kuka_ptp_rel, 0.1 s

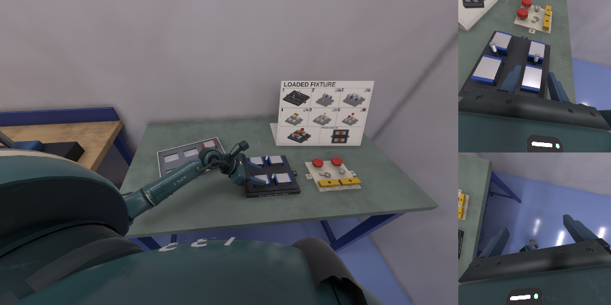R joints 117 -2 71 142 84 90 -112, 178 -487 340, 38 -25 -89, -55 -83 0, 110. L joints 13 30 -27 103 -116 51 -38, 483 87 77, 43 -71 -55, -86 -52 0, 54. Torso joints 485. Base. Head 25 46. Camera 103 34 574, 63 30 -72, 42 -91 0

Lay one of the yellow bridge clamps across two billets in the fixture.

L: PTP_REL {A1 -2.42, A2 3.01, A3 2.45, A4 3.77, A5 1.00, A6 0.11, A7 1.80}
